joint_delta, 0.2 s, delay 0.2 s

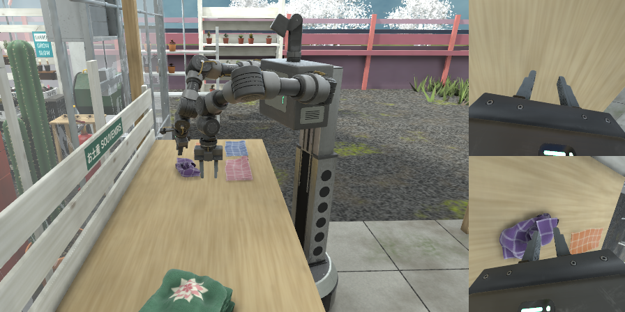R joints 101 -6 -137 78 -75 15 -13, 556 -188 914, 1 -50 -87, 2 -87 50, 26. L joints 102 21 -120 103 -62 5 -118, 509 173 927, 0 -1 -100, -95 32 0, 43. Torso joints 773. Base. Camera 854 1376 1486, -33 -87 -36, -94 35 0

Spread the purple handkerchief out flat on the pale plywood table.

R483478487474491502498500 L500500500500500500499500 B500500500
